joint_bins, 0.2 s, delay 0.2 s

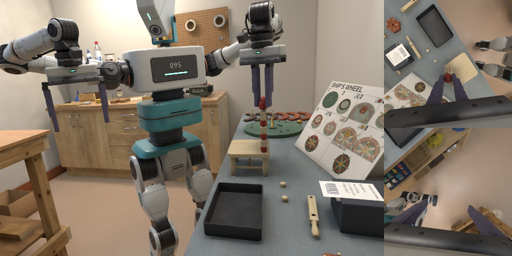R joints 27 106 -6 127 -65 98 -146, 284 -389 246, 0 0 -100, 0 -100 0, 128. L joints 114 24 -101 79 -68 93 -18, 509 116 249, 0 0 -100, -95 -32 0, 25. Torso joints 365. Base. Camera 1086 -444 392, -86 45 -25, 48 87 -9

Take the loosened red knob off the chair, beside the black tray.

128 128 128 128 128 128 128 255 134 126 118 127 135 123 212 0 128 128 128 128
